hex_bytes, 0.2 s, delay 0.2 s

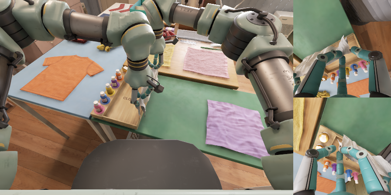R 33 381 491, 1 100 3, -30 3 -95, 13, tips 0 -26 147, 10 0 145, -5 -5 146. L -25 381 305, 0 100 0, -30 0 -95, 18, tips 0 34 147, 8 -4 146, -8 -4 146. Base. Head 0 52. Camera 554, 0 79 62, 100 0 0

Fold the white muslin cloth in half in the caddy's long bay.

800800800800800800E43800800800800800800800800800800800800800800800F9D800800800800800800800800800821866800800800
